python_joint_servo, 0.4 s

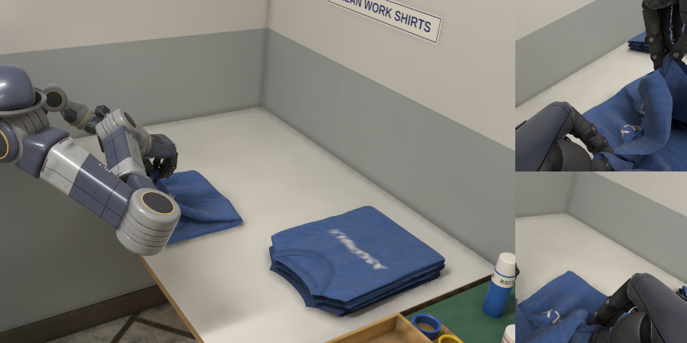R joints 51 68 -97 126 30 -64 74, 428 -47 963, 11 30 -95, 96 21 18, 0, tips 15 38 124, 21 52 126, 5 51 127, -12 47 122, -28 49 109. L joints -4 -8 0 131 17 -75 -1, 399 102 915, 15 -28 -95, -96 19 -21, 0, tips 16 -38 124, 20 -52 126, 7 -52 126, -13 -47 122, -28 -49 109. Torso joints 579. Base. Camera -111 -1289 1692, 49 73 -47, 85 -53 7
right.servo_j([0.882, 1.194, -1.697, 2.201, 0.527, -1.117, 1.299])
right.gripper.move(0.000)
right.move_thumb(0.015, 0.038, 0.124)
right.move_index(0.021, 0.052, 0.126)
right.move_middle(0.005, 0.051, 0.127)
right.move_ring(-0.012, 0.047, 0.122)
right.move_little(-0.028, 0.049, 0.109)
left.servo_j([-0.071, -0.136, -0.003, 2.281, 0.304, -1.301, -0.018])
left.gripper.move(0.000)
left.move_thumb(0.016, -0.038, 0.124)
left.move_index(0.020, -0.052, 0.126)
left.move_middle(0.007, -0.052, 0.126)
left.move_ring(-0.013, -0.047, 0.122)
left.move_little(-0.028, -0.049, 0.109)
torso.move(0.579)
base.move(0.000, 0.000, 0.000)

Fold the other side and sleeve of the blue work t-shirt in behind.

right.servo_j([0.860, 1.172, -1.746, 2.143, 0.470, -1.068, 1.316])
right.move_thumb(0.021, 0.075, 0.103)
right.move_index(0.019, 0.028, 0.114)
right.move_middle(0.005, 0.038, 0.119)
right.move_ring(-0.012, 0.048, 0.121)
right.move_little(-0.028, 0.048, 0.109)
left.servo_j([-0.069, -0.110, 0.000, 2.270, 0.306, -1.316, -0.017])
left.move_thumb(0.020, -0.075, 0.104)
left.move_index(0.019, -0.030, 0.115)
left.move_middle(0.005, -0.040, 0.119)
left.move_little(-0.028, -0.050, 0.109)
torso.move(0.578)
